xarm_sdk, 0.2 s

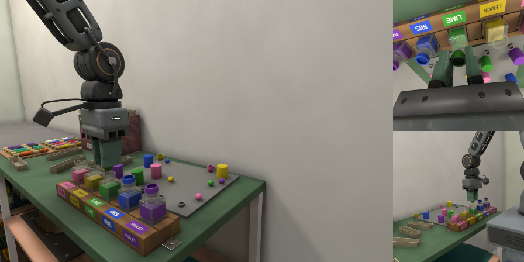R 374 1 115, 0 0 -100, 6 100 0, 22. Base. Camera 143 -418 250, 77 61 -18, 62 -78 -1
arm.set_servo_cartesian([374.3, 0.9, 115.3, 179.8, 0.2, 176.4])
arm.set_gripper_position(201)
base.move(0.0, 0.0, 0.0)

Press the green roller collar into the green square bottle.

arm.set_servo_cartesian([374.9, 1.7, 109.2, 179.8, 0.2, 176.4])
arm.set_gripper_position(3)
